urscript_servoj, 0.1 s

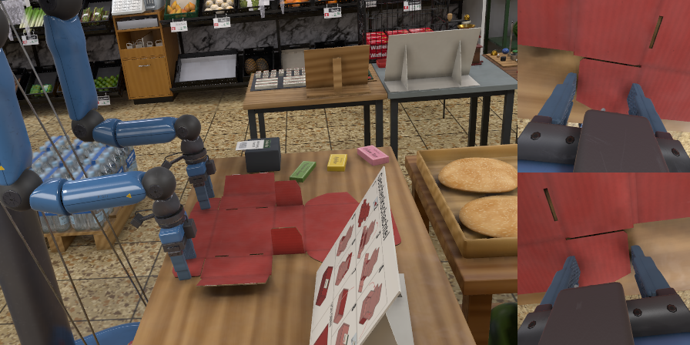R joints 1 -8 103 3 -89 0, 414 -206 816, 12 6 -99, 0 -100 -6, 71. L joints -13 -7 102 2 -88 13, 414 133 816, 12 -6 -99, 0 -100 6, 71. Torso joints 743. Base. Camera 722 -1316 1538, -9 91 -41, 99 6 -10
servoj([0.0101, -0.1360, 1.8047, 0.0566, -1.5480, -0.0087]) # right
rq_move(62) # right
servoj([-0.2231, -0.1157, 1.7855, 0.0323, -1.5359, 0.2247]) # left
rq_move(64) # left
set_torso([0.743])
set_base([0.000, 0.000, 0.0000])

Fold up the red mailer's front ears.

servoj([-0.0069, -0.1364, 1.8059, 0.0630, -1.5475, 0.0085]) # right
rq_move(64) # right
servoj([-0.2397, -0.1113, 1.7820, 0.0355, -1.5347, 0.2400]) # left
set_base([0.000, 0.000, 0.0001])
